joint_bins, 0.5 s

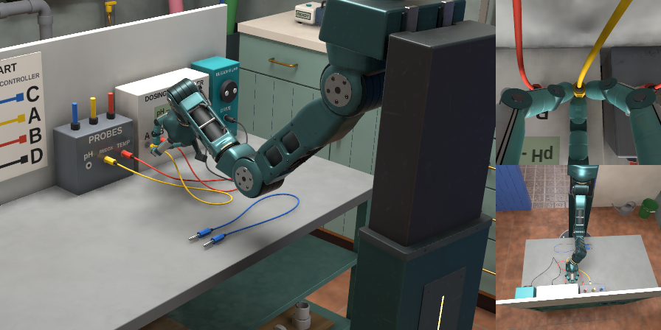R joints -7 36 86 -33 -94 -58, 703 24 82, 74 13 -66, 18 91 38, 9, tips 0 -14 152, 14 8 151, -7 4 148. Torso joints 619. Base. Camera -918 1075 849, 71 -59 -39, -62 -78 4

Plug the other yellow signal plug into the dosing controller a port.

128 126 133 128 126 127 19 128 122 130 135 133 131 126 130 129 128 128 128 128
